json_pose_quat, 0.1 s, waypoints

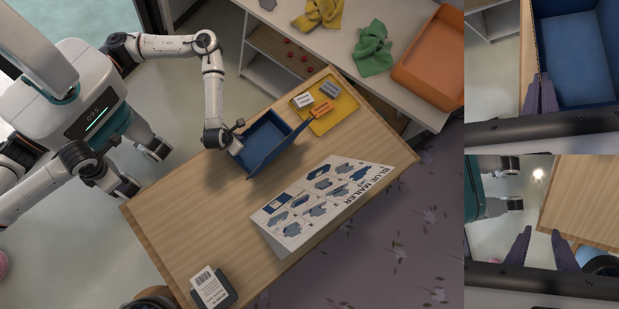R 338 -120 229, 0 0 -100, 98 -18 0, 40. L 533 281 54, 11 50 -86, 98 -22 -1, 3. Base. Camera 698 -98 1113, -13 27 -95, 82 57 5
{"right": {"position": [0.338, -0.120, 0.229], "rotation": [0.000, -0.767, -0.642, 0.000], "gripper": 0.040}, "left": {"position": [0.533, 0.281, 0.054], "rotation": [0.168, -0.753, -0.602, -0.204], "gripper": 0.003}, "base": [0.000, 0.000, 0.000]}

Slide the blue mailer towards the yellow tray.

{"right": {"position": [0.338, -0.120, 0.228], "rotation": [0.000, -0.767, -0.641, 0.001]}, "left": {"position": [0.532, 0.280, 0.054], "rotation": [0.165, -0.756, -0.598, -0.209], "gripper": 0.043}}
